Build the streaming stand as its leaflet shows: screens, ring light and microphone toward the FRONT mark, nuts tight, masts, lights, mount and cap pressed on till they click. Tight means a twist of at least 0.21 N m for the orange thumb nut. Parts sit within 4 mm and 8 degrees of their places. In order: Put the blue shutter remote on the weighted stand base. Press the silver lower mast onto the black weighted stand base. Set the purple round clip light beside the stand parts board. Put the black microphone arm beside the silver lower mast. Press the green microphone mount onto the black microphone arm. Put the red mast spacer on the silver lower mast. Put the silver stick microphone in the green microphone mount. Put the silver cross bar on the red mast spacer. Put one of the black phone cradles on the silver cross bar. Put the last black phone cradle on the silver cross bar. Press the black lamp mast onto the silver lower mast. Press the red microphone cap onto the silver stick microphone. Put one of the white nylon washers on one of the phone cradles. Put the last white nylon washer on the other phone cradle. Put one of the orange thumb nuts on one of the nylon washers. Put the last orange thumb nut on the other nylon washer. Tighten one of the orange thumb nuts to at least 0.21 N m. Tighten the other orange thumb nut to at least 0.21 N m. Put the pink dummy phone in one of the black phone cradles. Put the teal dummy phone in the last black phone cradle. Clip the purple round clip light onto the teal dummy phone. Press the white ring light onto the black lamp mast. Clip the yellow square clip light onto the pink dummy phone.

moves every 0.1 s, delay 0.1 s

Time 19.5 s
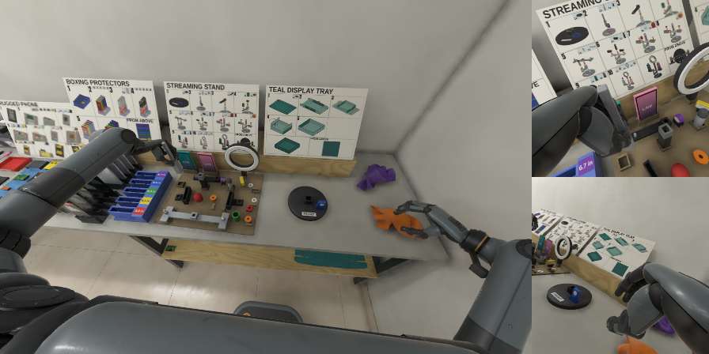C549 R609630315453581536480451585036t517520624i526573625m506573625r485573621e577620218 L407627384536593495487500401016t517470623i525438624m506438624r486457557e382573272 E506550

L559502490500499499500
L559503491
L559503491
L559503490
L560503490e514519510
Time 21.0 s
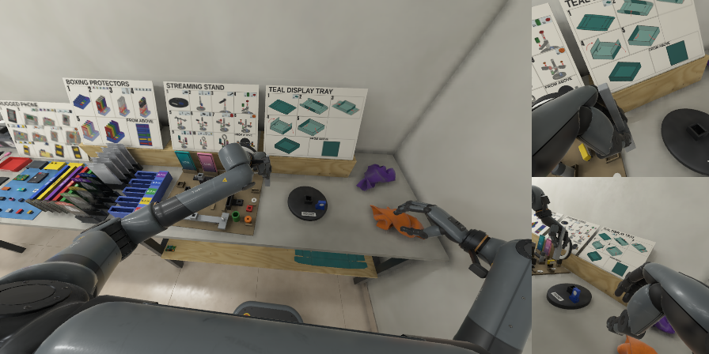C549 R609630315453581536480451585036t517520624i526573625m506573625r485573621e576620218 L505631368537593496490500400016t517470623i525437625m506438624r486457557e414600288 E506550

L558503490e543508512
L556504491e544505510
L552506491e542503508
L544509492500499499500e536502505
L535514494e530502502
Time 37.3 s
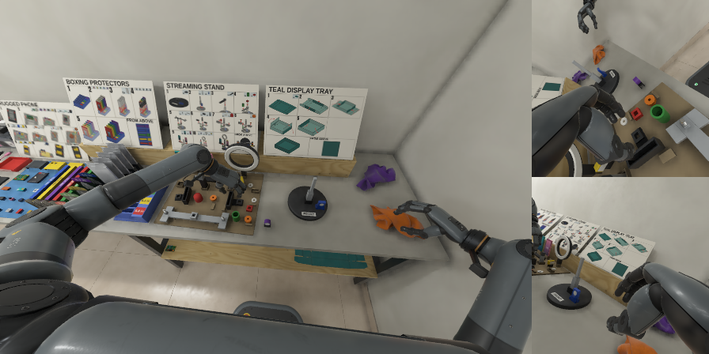C549 R609630315453581536480451585036t517520624i526573625m506573625r485573621e576620218 L464647359499599511401498514046t517484623i526422625m506422625r487460566e395583286 E506550

L464496548506500502500
L466499546506500501500
L468506542505500501500
L475516533504500501500
L484525523504500502500
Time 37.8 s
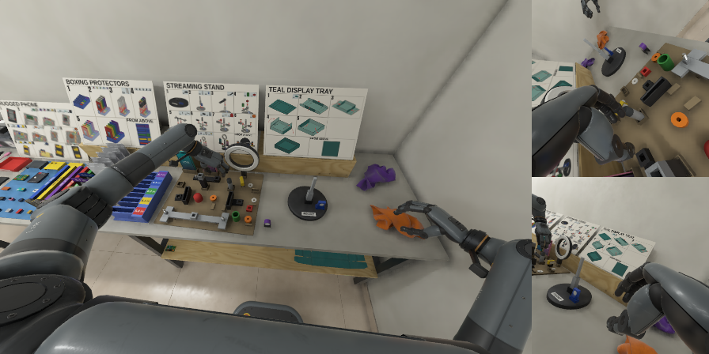C549 R609630315453581536480451585036t517520624i526573625m506573625r485573621e576620218 L444646385498598521401495514046t517484623i526422625m506422625r487460566e404581297 E506550

L492528511
L497526503
L499520500
L500513500
L501506500
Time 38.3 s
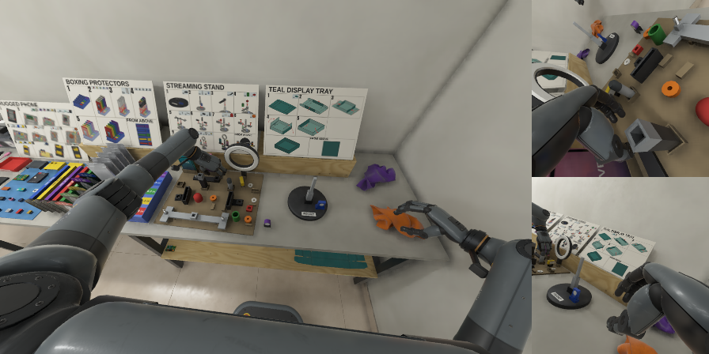C549 R609630315453581536480451585036t517520624i526573625m506573625r485573621e576620218 L440659391497597524401493514046t517484623i526422625m506422625r487460566e415584303 E506550

L500502500
hold
hold
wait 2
L501507502t500494501i499506500m500506500
L501515503t500489501i499512500m500512500
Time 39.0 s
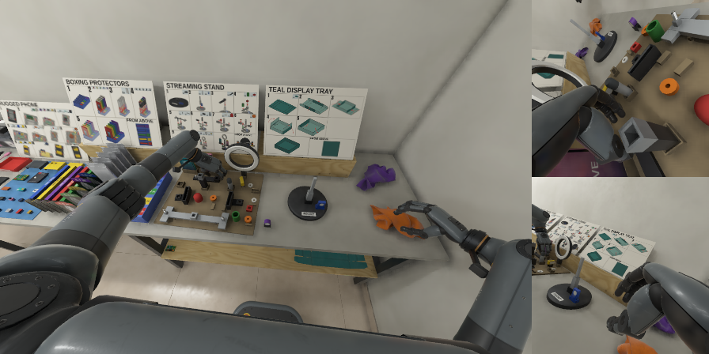C549 R609630315453581536480451585036t517520624i526573625m506573625r485573621e576620218 L440661391496597524401493514046t517484623i526422625m506422625r487460566e416584303 E506550

L501515502t500488500i499513500m500513500
L500511501t500488500m500512500
L500506500t500495499i499507499m500506499
Lt501497499i500503499m500502499
L499502499499500500500t501490496i500506498m500504497r500500498
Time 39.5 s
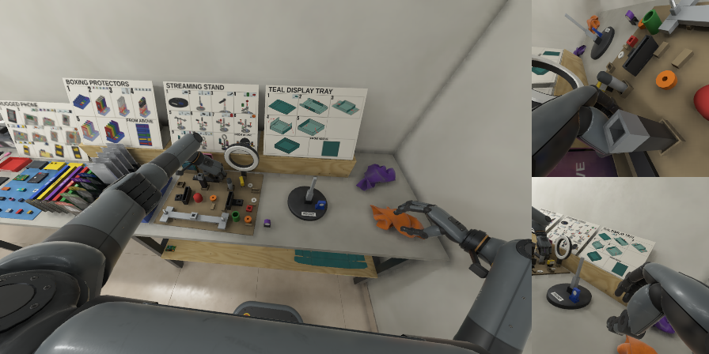C549 R609630315453581536480451585036t517520624i526573625m506573625r485573621e576620218 L440667392497597524401493514023t516474625i525435625m506435626r487460566e425584307 E506550

Lt502482495i499508498m500506497r500500497
Lt502481495i499509498m500508497
Li499510497r500500497
Lr500500497
Lm500508497
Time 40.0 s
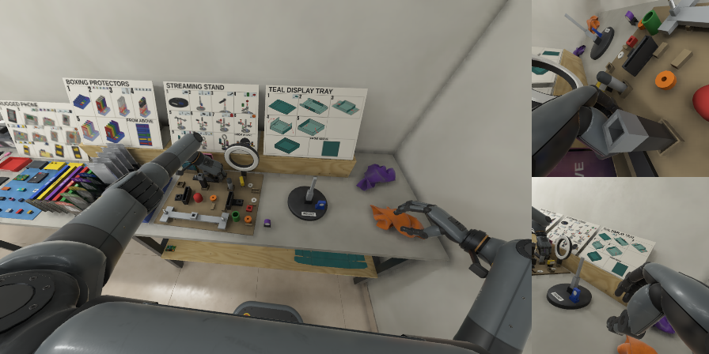C549 R609630315453581536480451585036t517520624i526573625m506573625r485573621e576620218 L440667392497597523401493514021t516473623i525436625m506436624r487460563e426583308 E506550

Lt503482495r500500497
hold
L500500500
L500494500r500499498
L499485500
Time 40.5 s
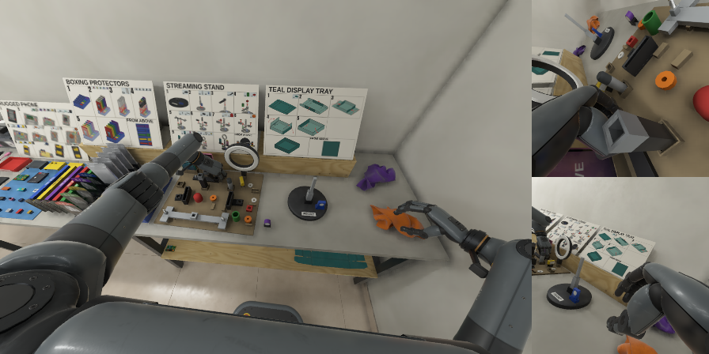C549 R609630315453581536480451585036t517520624i526573625m506573625r485573621e576620218 L440667392497597523401493514021t517473623i525436625m506436624r487460559e426583308 E506550

L499473500e471495490
L500462499r500499499
L501452499
L501444500
L505440499500498499500
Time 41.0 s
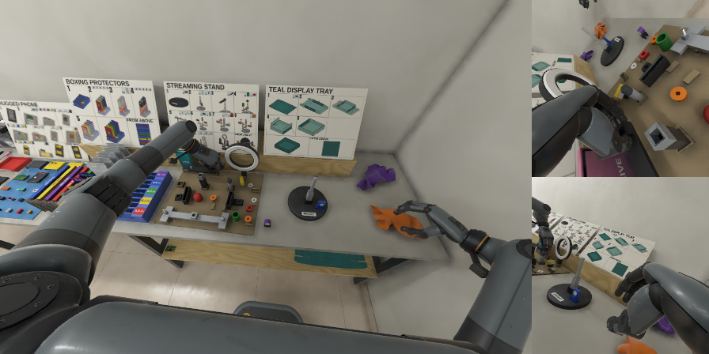C549 R609630315453581536480451585036t517520624i526573625m506573625r485573621e577620218 L440647392496597524401493514021t517473623i525436625m506436624r487458557e411580302 E506550

L513441497500495500500
L529451492499488500500e480484490
L545464487499481499500
L556480484499477499500
L561490483499475500500
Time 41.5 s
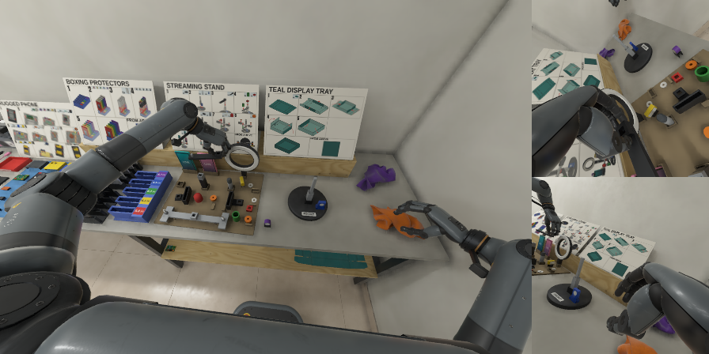C549 R609630315453581536480451585036t517520624i526573625m506573625r485573621e577620218 L455621388491597522401493492021t517473623i525436625m506436624r487458557e399572298 E506550

L563495483499474500500
L562495483500473499500
L562495483500473499500
L562494483500474499500
L561495483500474500500
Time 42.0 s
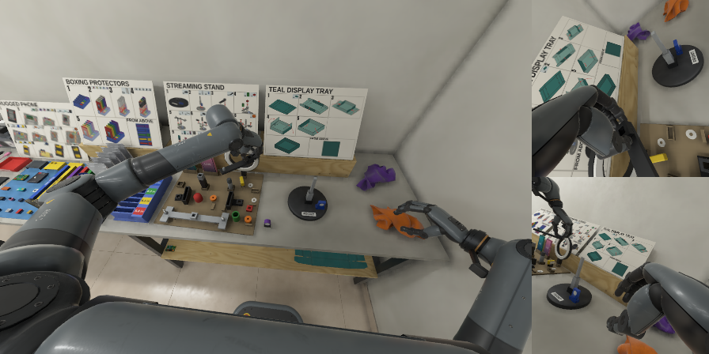C549 R609630315453581536480451585036t517520624i526573625m506573625r485573621e577620218 L489618378483597514417493445021t517473623i525436625m506436624r487458557e406577300 E506550

L561495484500473500500
L561495484500473500500
L561495484500474500500
L559495484501475500500
L556496484501476500500
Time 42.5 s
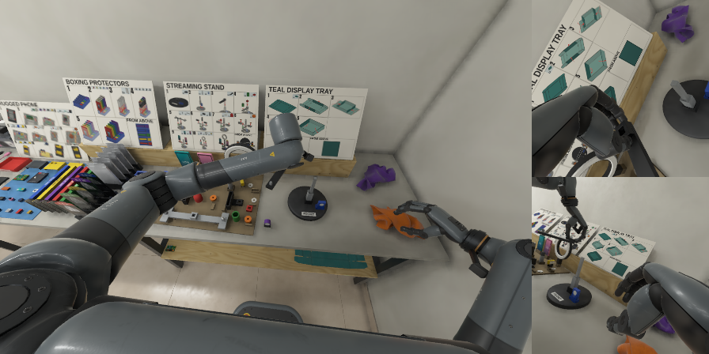C549 R609630315453581536480451585036t517520624i526573625m506573625r485573621e576620218 L523615368479598504454493412021t517473623i525436625m506436624r487458557e435584309 E506550

L550498486500478500500
L543500488500481500500
L534505490500485500500e542491495
L524509493500489500500
L512510496
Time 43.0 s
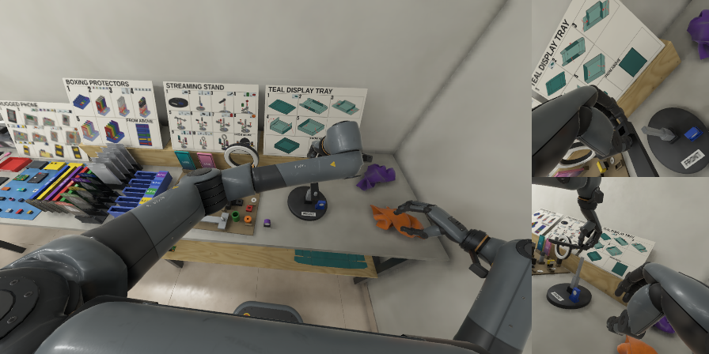C549 R609630315453581536480451585036t517520624i526573625m506573625r485573621e576620218 L546616361479598496489494401021t517473623i525436625m506436624r487458557e466581309 E506550

L504510499
L500507500
L499502500
hold
L500500500500499500500
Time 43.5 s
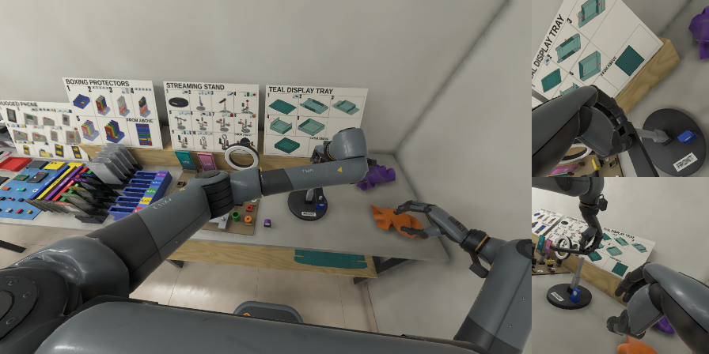C549 R609630315453581536480451585036t517520624i526573625m506573625r485573621e576620218 L549619360479598496491494401021t517473623i525436625m506436624r487458557e470581307 E506550

hold
hold
L500503501501501500500
L500507501
L500508500
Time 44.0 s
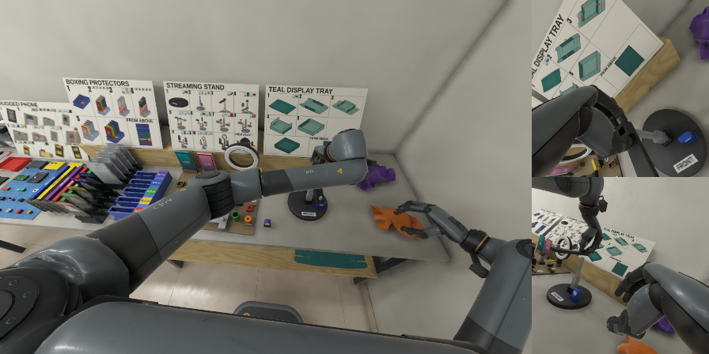C549 R609630315453581536480451585036t517520624i526573625m506573625r485573621e576620218 L549621360479598497491495401021t517473623i525436625m506436624r487458557e470581307 E506550

L500506500
L500504500
L500506499
L500513499
L500520500
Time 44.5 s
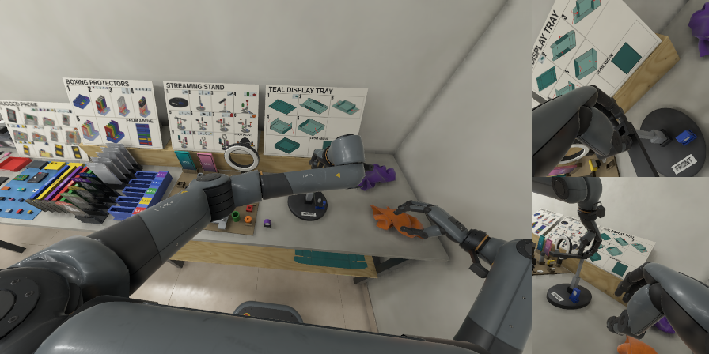C549 R609630315453581536480451585036t517520624i526573625m506573625r485573621e576620218 L549625360479598497491495401021t517473623i525436625m506436624r487458557e470583306 E506550

L500523500
L500523499
L500523499
L500524499e503504497
L500524499500500500500e502500499
